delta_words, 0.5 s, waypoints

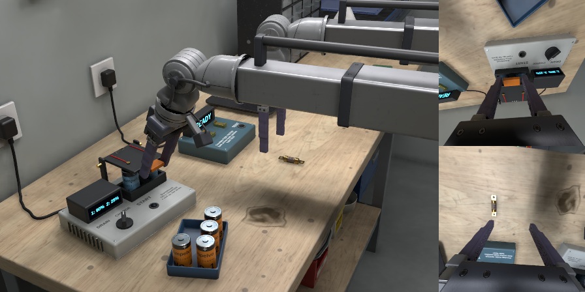R 101 510 977, 0 100 0, -49 0 -87, 80. L -143 487 831, -33 90 27, -62 0 -78, 44. Camera 597, -2 47 88, 100 3 0

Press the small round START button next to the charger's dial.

R right 0 L right 28 up 1 near 31 tipaway 0
